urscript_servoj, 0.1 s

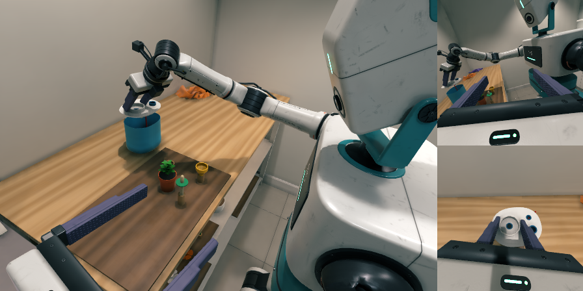R joints 85 15 -56 65 -142 93 48, 720 -173 213, 61 -15 -78, -23 -97 0, 57. L joints 22 46 16 110 -37 97 -46, 312 212 302, -19 -98 -7, -98 20 -5, 128. Torso joints 273. Base. Camera 189 394 590, 29 -77 -57, -90 -42 12
servoj([1.4890, 0.2653, -0.9732, 1.1291, -2.4708, 1.6233, 0.8396]) # right
rq_move(142) # right
servoj([0.3901, 0.8030, 0.2816, 1.9141, -0.6375, 1.6931, -0.8016]) # left
rq_move(0) # left
set_torso([0.273])
set_base([0.000, 0.000, 0.0000])

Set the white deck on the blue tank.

servoj([1.5166, 0.2570, -0.9753, 0.9955, -2.4765, 1.5516, 0.7839]) # right
rq_move(166) # right
